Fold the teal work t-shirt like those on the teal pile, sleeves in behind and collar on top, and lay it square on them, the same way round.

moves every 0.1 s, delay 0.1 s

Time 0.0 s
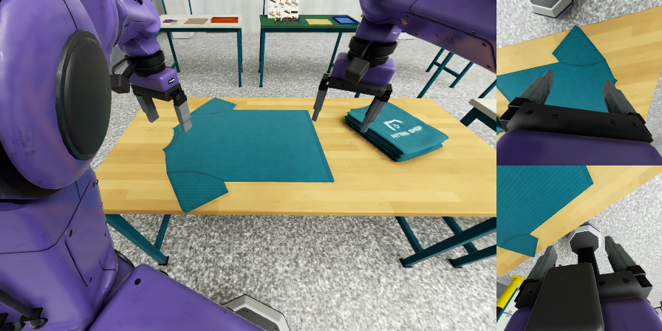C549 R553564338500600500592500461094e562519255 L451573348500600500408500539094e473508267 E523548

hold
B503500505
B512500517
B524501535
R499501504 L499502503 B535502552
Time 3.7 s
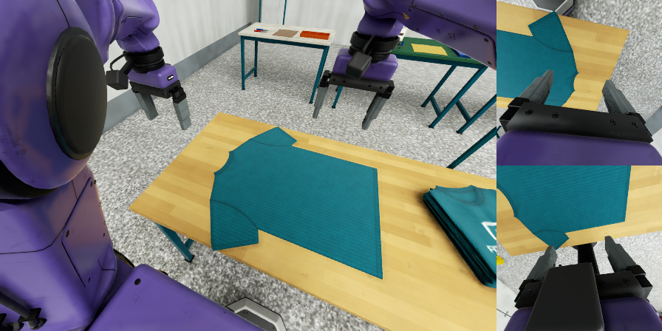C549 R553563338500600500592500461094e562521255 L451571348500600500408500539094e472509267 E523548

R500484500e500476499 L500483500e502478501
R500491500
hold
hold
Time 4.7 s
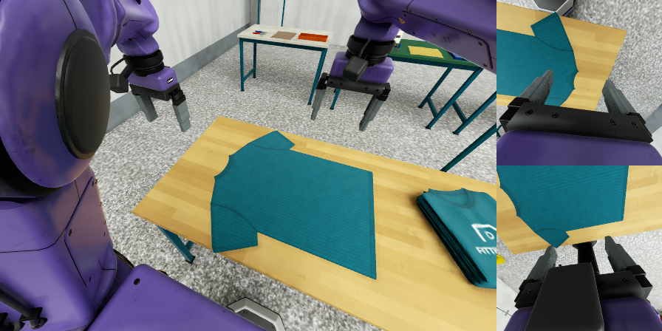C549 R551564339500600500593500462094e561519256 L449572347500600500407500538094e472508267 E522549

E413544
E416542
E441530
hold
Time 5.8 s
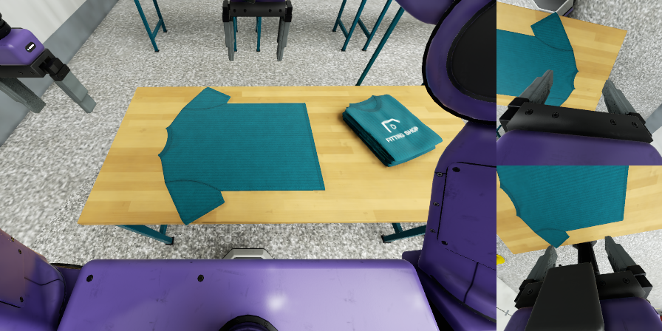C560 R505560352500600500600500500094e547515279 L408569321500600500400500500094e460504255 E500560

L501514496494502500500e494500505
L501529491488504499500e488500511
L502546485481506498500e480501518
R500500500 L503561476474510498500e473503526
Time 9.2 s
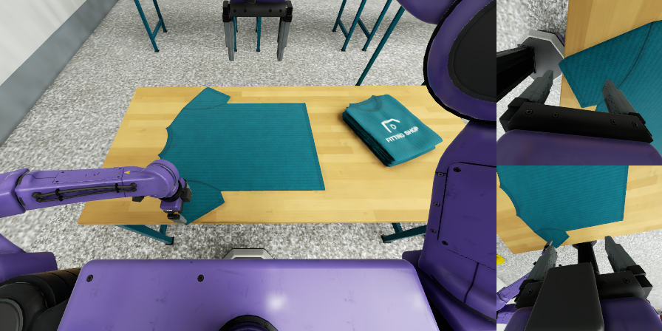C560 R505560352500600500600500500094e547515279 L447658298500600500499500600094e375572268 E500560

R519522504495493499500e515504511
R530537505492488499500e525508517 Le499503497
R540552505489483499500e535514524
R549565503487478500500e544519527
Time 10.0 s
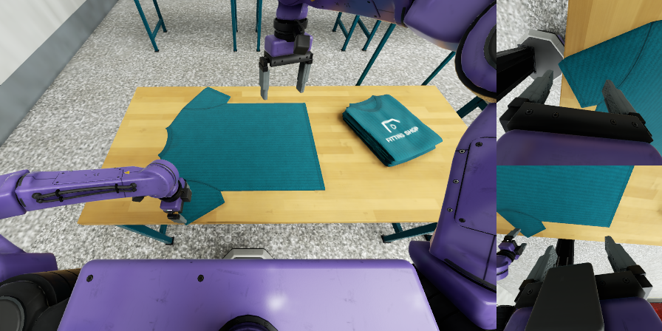C560 R527589353503598481594504534094e566523291 L447658298500600500499500600094e375573268 E500560

R555595476492462508500e572555514
R551591472496462510500e572560505
R547585471500462511500e571561494
R543577470504464512500e568561484
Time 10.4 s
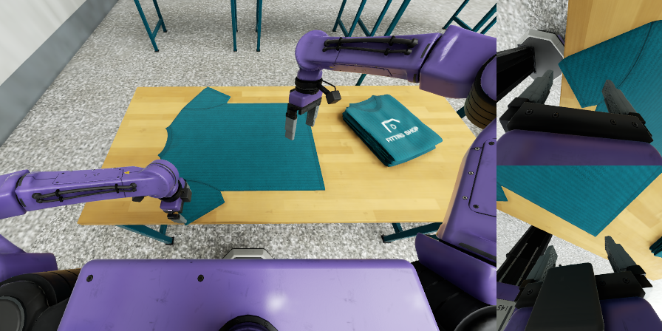C560 R545620346505596472571517569094e589541297 L447658298500600500499500600094e374573268 E500560

R540568471507466512500e563559475
R537558473510468510500e557553467
R534548476512471508500e550545461
R531538480513474506500e542538460
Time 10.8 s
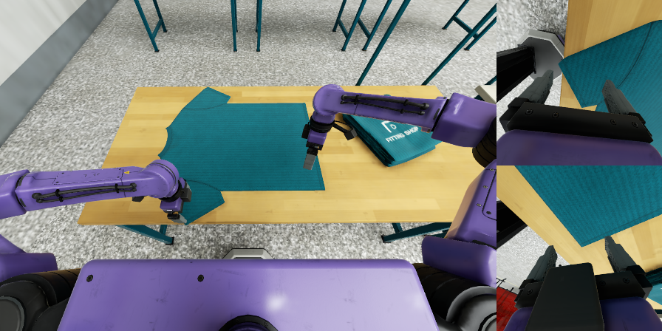C560 R559644336502598479536519591094e611560291 L447658298500600500499500600094e374573268 E500560

R528529483512478504500e535531461
R524521486511482502500e526522463
R520515489509486501500e520515469
R514509492507490500500e514510477
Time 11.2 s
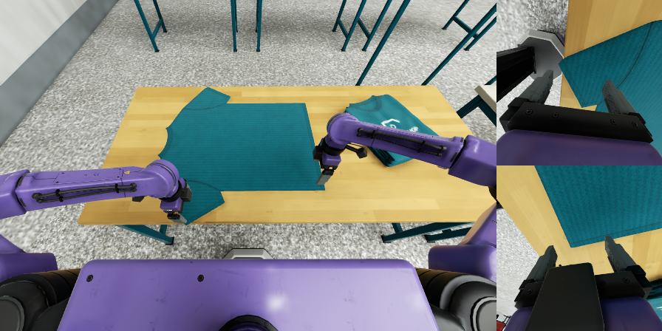C560 R568655330500600493509507599094e623571278 L447658298500600500499500600094e374573268 E500560

R508504496505494500500
R504502498
hold
hold
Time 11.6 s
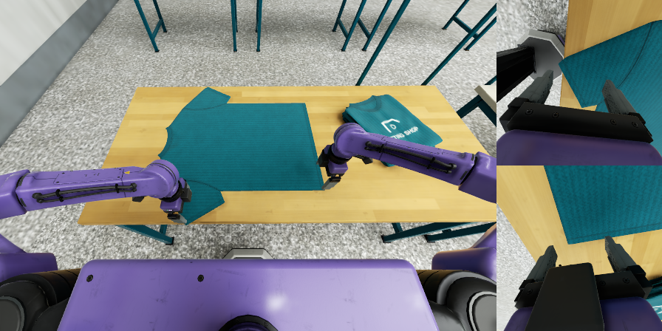C560 R572658328500600500499500600094e627574272 L447658298500600500499500600094e374573268 E500560

hold
R500506500500500500490 L500505500500500500490
R500511500500500500480 L500511500500500500480
R501518500 L499517500
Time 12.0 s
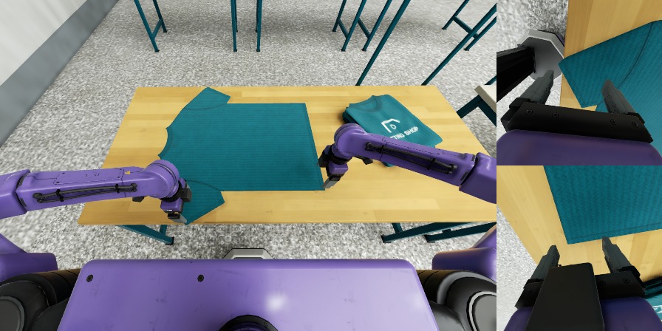C560 R572659328500600500499500600074e627574272 L447659298500600500499500600077e374573268 E500560

R501521501500500500490 L499521500500500500490
R501524501 L500523500
R501524501500500500490 L500524500500500499490
R501522500 L500522500
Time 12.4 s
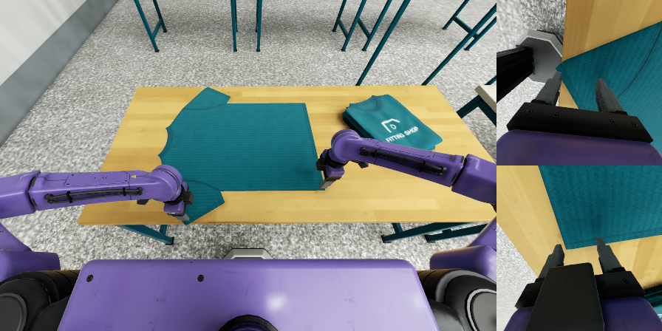C560 R573665329500600500499500600054e626576273 L447665298500600500499500600054e376575270 E500560

R500518500 L500519500
R500513500 L499514500
R500509500 L499509500
R500506500 L500506500
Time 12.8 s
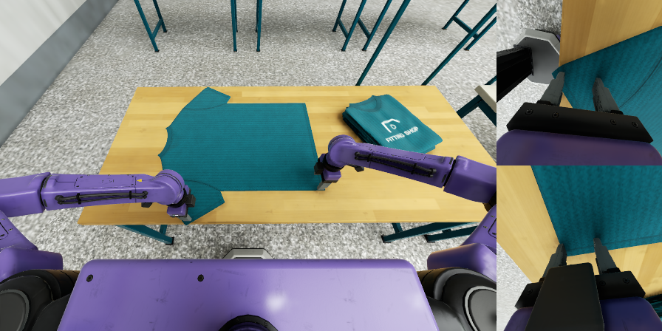C560 R573671329500600500499500600054e625578275 L447672298500600500499500600054e377577272 E500560

R500505500 L500505499
R500504500
hold
hold
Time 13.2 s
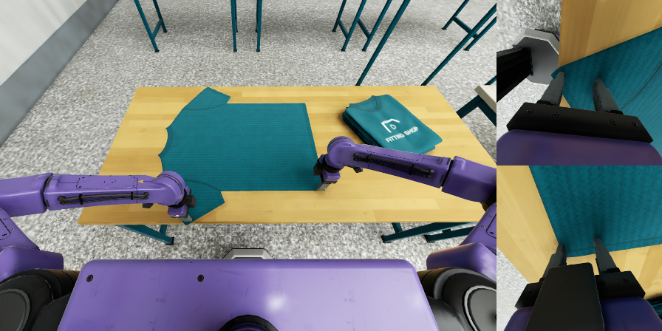C560 R573673329500600500499500600054e624578276 L447673298500600500499500600054e377577273 E500560

hold
R500502500499500500495 L500502500500500501495
R500502501 L500502501
R500502502499500500490 L500502502500500500494
R500502503 L500502504
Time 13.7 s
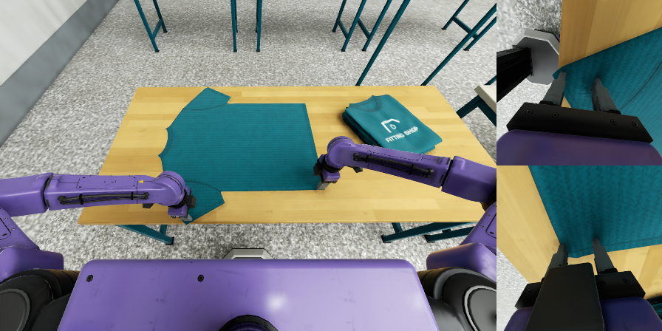C560 R573673329500600500499500600049e624578276 L447673298500600500500500600049e377577273 E500560

R500502503500500500495 L499502504500499500494
R500502504 L499502505
R500502504500500500495 L500502505500500500495
R500502504 L500502505500500500500
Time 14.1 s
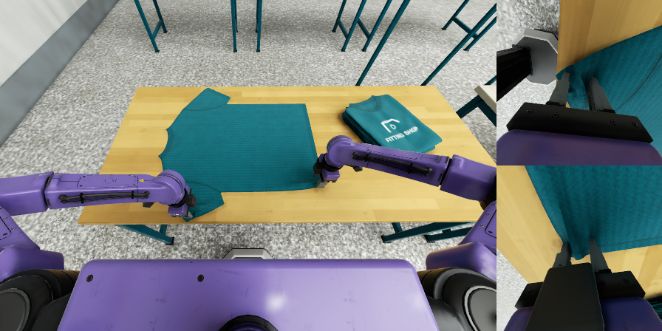C560 R573673330500600500499500600037e624578277 L447673299500600500499500600037e378577274 E500560

R500502504500500500494 L500502505500500500494
R501502504
R501502504499500500495 L499502504500500500495
R501502504 L499502505
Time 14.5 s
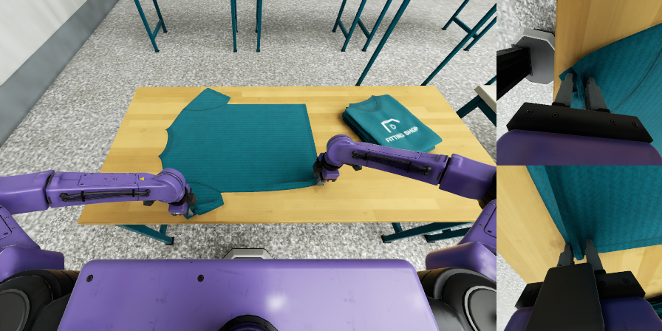C560 R573673331500600501499499600026e623578278 L447673300500600500499500600026e378577274 E500560

R500502504499500500495 L499502505500500500494
R500502504 L500502505
R500502504500500500494 L500502504500500501495
R500502505 L500502505e500503501
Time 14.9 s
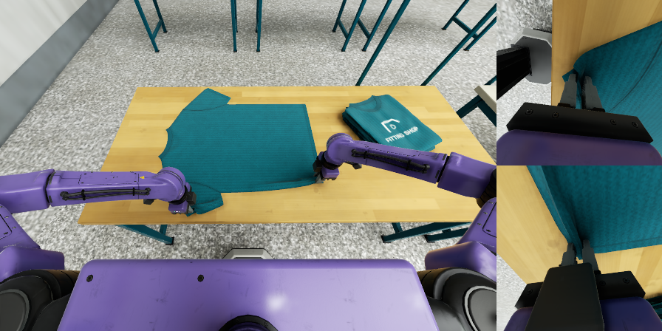C560 R573673332500600500499500600016e623578278 L447673301500600500499500600015e378577275 E500560

R500502505500500500497 L500502504500500500497
R500502505 L500502505
R500502504500500500495 L500502504500500500495
R500502504 L500502505
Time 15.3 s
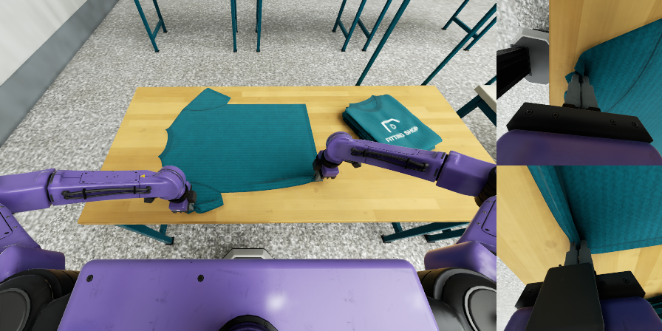C560 R573672333500600500499500600007e622578279 L447673302500600500499500600006e378578275 E500560

R501502504 L499502505
hold
L499502503
hold
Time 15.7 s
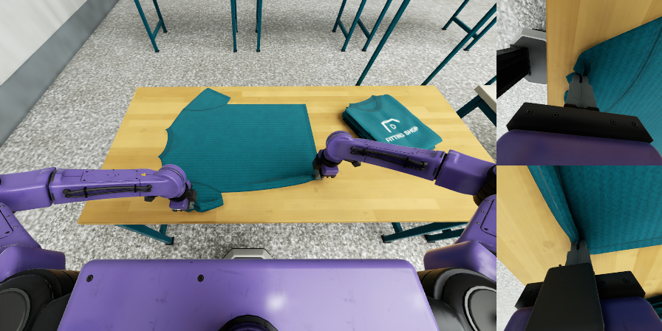C560 R573672334500600500499500600003e622578280 L447673303500600500499500600003e378577275 E500560

R500502501 L500501502
R500500502 L500497503
R500498502 L500493506
R500495503 L500487508
R500493502 L500483508
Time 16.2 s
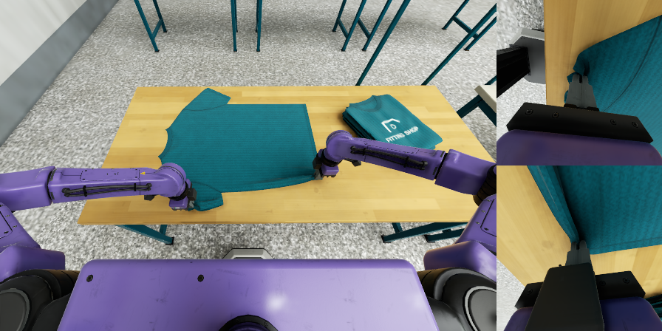C560 R573672334500600500499500600003e622578279 L447671304500600500499500600003e379577275 E500560

R500492502 L500482507
R500492501 L500484506
L500490505
L500495503
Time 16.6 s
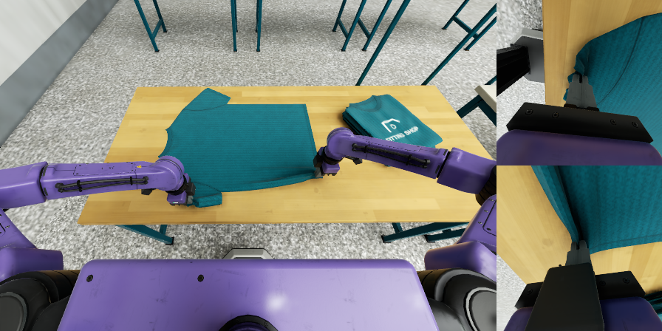C560 R573670335500600500499500600003e622577279 L447666307500600500499500600003e378575275 E500560

hold
hold
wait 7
R500499501499500500500e499503501 L500494504499500500500
R500497502498500500500e499503501 L500488508498500500500
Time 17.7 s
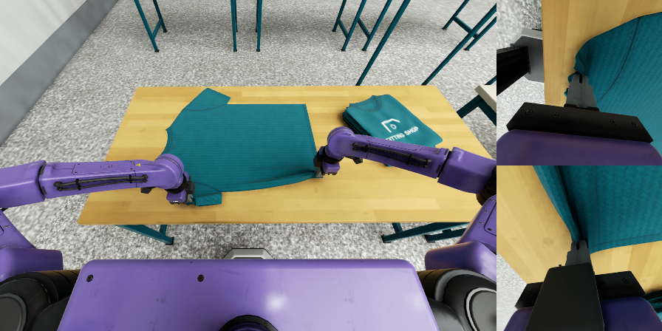C560 R573669335500600500499500600003e622577279 L447665307500600500499500600003e378574274 E500560

R500496503496500500500 L500481513496500500500
R500495504495500500500 L500478516495500500500
R500495505494500500500 L500476519494500500500
R500494506494500500500 L500474522494500500500
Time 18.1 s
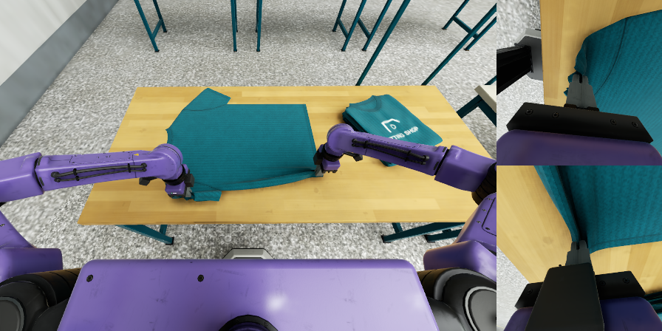C560 R573668336500600496499504600003e621578280 L446659311500600496499504600003e379572276 E500560

R501494506493501500500 L500474525492500500500e508491512
R501494507492500500500 L500474527492500500500
R501494507490500500500 L500473531490500500500
R500494509489500500500 L500473534490500500500
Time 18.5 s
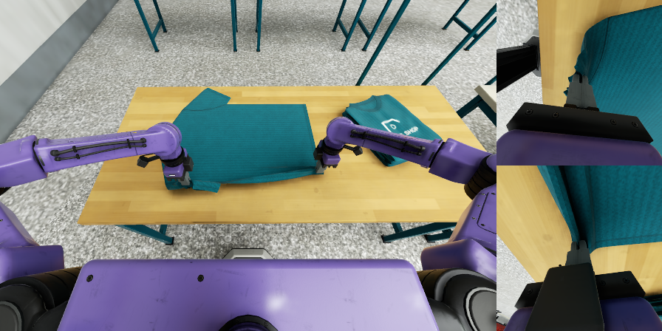C560 R573666338500599488499512599003e619577283 L446651319500599488499512599003e381569279 E500560

R500494510488500499500 L500474537488500500500
R500494511488500499500 L500475539488500500500
R500495511487500499500 L500479539487500500500
R500496510488500500500 L500484539488500500500e532500528
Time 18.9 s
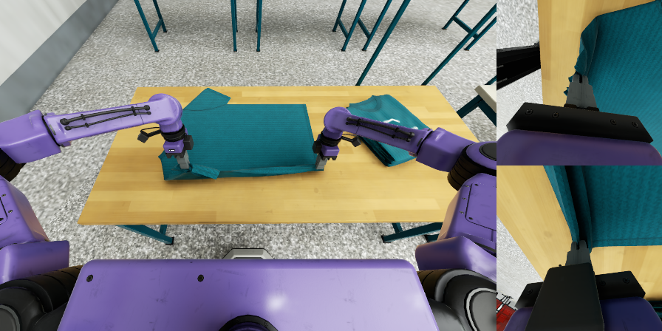C560 R573664341501597475499525597003e613577289 L446642331500597474499525597003e388564287 E500560

R499497510488500500500 L500491537488500500500
R500498509489500500500 L500497535489500500500
R500499509490500500500 L500500533490500500500
R500500509491500500500 L500501531492500500500
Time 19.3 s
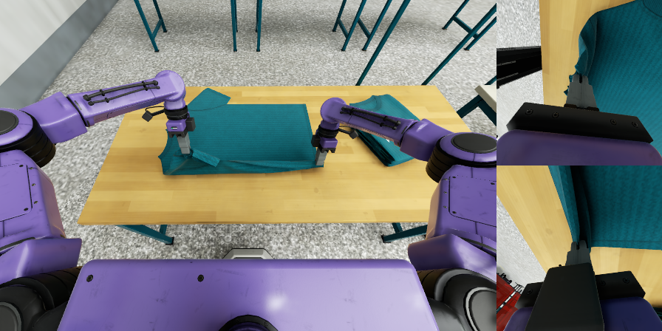C560 R573663345500592462499538592003e606578296 L446639343500592461499539592003e400565296 E500560

R500500508492500500500 L500501528493500500500
R500500507493500499500 L500501526493500500500
R500500506494500499500 L499502523494500500500
R500500505495500500500 L500501519495500500500
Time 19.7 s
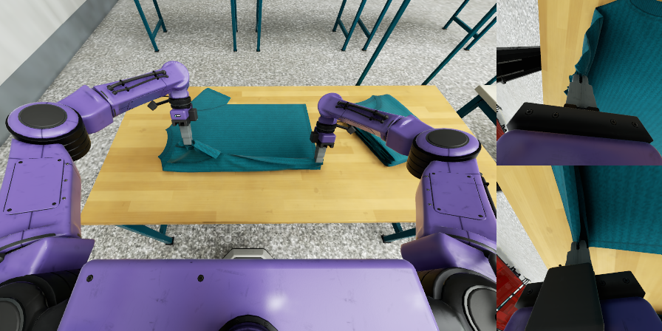C560 R573663347500589454499546589003e598580300 L446640353500588453499547588003e412568303 E500560

R500500503496500500500 L500501512
hold
hold
hold
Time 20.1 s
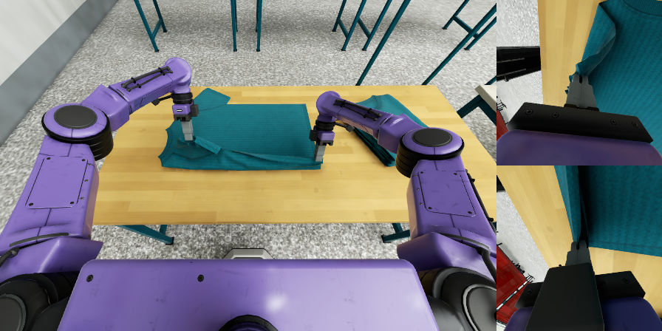C560 R573663348500587450499550587003e594582302 L446640357500587450499550587003e421571306 E500560

hold
hold
hold
hold
hold
